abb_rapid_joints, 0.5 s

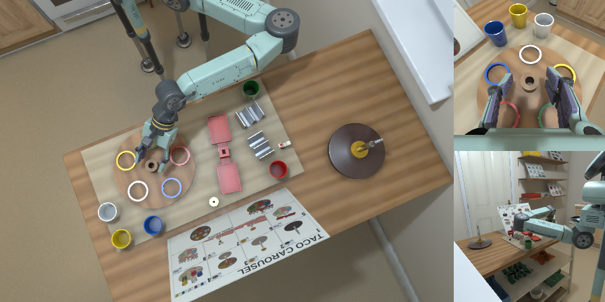R joints -25 100 81 125 105 55 -42, 590 -400 87, 27 -65 -71, -93 -38 0, 62. Torso joints 617. Base. Camera 849 -309 1120, -13 11 -99, 62 78 0
MoveAbsJ [-25.3,100.2,81.0,125.4,104.7,55.2,-42.1], vmax, fine, tool0;
g_MoveTo 62.0;
Set_torso [617.3];
Set_base [0.0,0.0,0.0];

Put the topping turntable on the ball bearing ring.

MoveAbsJ [-24.1,97.2,85.5,125.3,110.5,53.3,-43.7], vmax, fine, tool0;
g_MoveTo 28.0;
Set_base [0.1,0.0,0.0];
